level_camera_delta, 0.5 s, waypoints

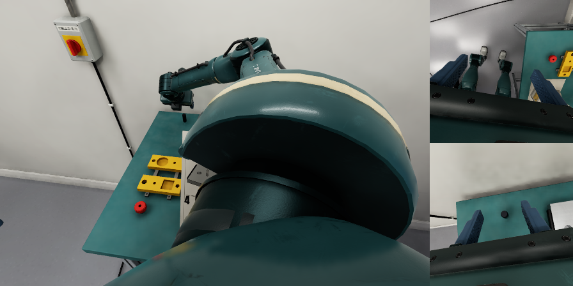R -132 490 722, 5 77 63, 100 1 -9, 66. L -350 295 84, 0 100 0, 38 0 93, 110. Base. Head -68 44. Camera 582, 0 70 71, 100 0 0

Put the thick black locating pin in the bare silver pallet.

R501504507500500501472 L500500500 B500500500
